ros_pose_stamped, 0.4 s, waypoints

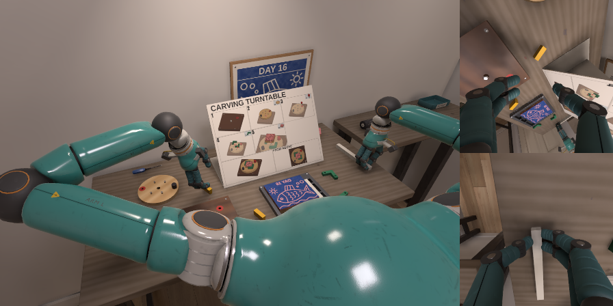R 537 -356 839, 0 1 -100, -32 95 1, 10, tips 0 -13 144, 12 14 145, -12 14 145. L 421 248 951, 29 -30 -91, 91 -23 36, 52, tips 0 35 146, 12 -34 146, -12 -35 147. Base. Camera -184 195 1471, 80 -3 -59, -7 -100 -4
right_pose: {position: {x: 0.5370, y: -0.3564, z: 0.8393}, orientation: {x: 0.163, y: -0.987, z: -0.004, w: 0.000}}
right_gripper: {position: 0.0096}
right_thumb: {thumb_x: 0.0000, thumb_y: -0.0129, thumb_z: 0.1437}
right_index: {index_x: 0.0115, index_y: 0.0137, index_z: 0.1455}
right_middle: {middle_x: -0.0115, middle_y: 0.0139, middle_z: 0.1454}
left_pose: {position: {x: 0.4214, y: 0.2476, z: 0.9505}, orientation: {x: 0.782, y: 0.586, z: 0.025, w: 0.210}}
left_gripper: {position: 0.0524}
left_thumb: {thumb_x: 0.0000, thumb_y: 0.0351, thumb_z: 0.1456}
left_index: {index_x: 0.0115, index_y: -0.0340, index_z: 0.1465}
left_middle: {middle_x: -0.0115, middle_y: -0.0348, middle_z: 0.1468}
base: {forward: 0.0000, left: 0.0000, turn_left: 0.000}

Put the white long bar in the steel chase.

right_pose: {position: {x: 0.5302, y: -0.3495, z: 0.8640}, orientation: {x: 0.185, y: -0.983, z: -0.005, w: -0.019}}
right_gripper: {position: 0.0000}
right_thumb: {thumb_x: 0.0000, thumb_y: 0.0080, thumb_z: 0.1328}
right_index: {index_x: 0.0115, index_y: -0.0053, index_z: 0.1375}
right_middle: {middle_x: -0.0115, middle_y: -0.0041, middle_z: 0.1374}
left_pose: {position: {x: 0.4216, y: 0.2477, z: 0.9503}, orientation: {x: 0.782, y: 0.586, z: 0.025, w: 0.210}}
left_gripper: {position: 0.0522}
left_index: {index_x: 0.0115, index_y: -0.0343, index_z: 0.1464}
left_middle: {middle_x: -0.0115, middle_y: -0.0345, middle_z: 0.1468}
